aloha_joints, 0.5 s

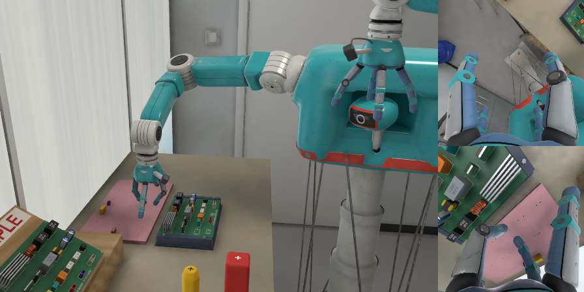R joints -40 81 14 106 -102 69 -96, 204 -608 933, -2 -2 -100, 15 -99 1, 18, tips 0 -16 123, 93 0 111, 0 15 123, -93 0 112. L joints 118 22 -69 80 -63 98 -2, 349 -56 1304, 0 0 -100, 0 -100 0, 126, tips 0 73 123, 73 0 123, 0 -73 123, -73 0 123. Torso joints 569. Base. Camera 1194 -164 1512, -91 -22 -35, -24 97 2
[2.058, 0.381, -1.198, 1.404, -1.098, 1.715, -0.043, 1.00, 0.000, 0.073, 0.123, 0.073, 0.000, 0.123, 0.000, -0.073, 0.123, -0.073, 0.000, 0.123, -0.707, 1.409, 0.245, 1.854, -1.774, 1.201, -1.674, 0.14, 0.000, -0.016, 0.123, 0.093, 0.000, 0.111, 0.000, 0.015, 0.123, -0.093, 0.000, 0.112, 0.569, 0.000, 0.000, 0.000]

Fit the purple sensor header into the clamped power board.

[2.058, 0.381, -1.198, 1.405, -1.098, 1.714, -0.043, 1.00, 0.000, 0.073, 0.123, 0.073, 0.000, 0.123, 0.000, -0.073, 0.123, -0.073, 0.000, 0.123, -0.671, 1.344, 0.262, 1.336, -1.612, 1.168, -2.238, 0.10, 0.000, -0.013, 0.122, 0.095, 0.000, 0.110, 0.000, 0.011, 0.121, -0.095, 0.000, 0.110, 0.569, 0.000, 0.000, 0.000]
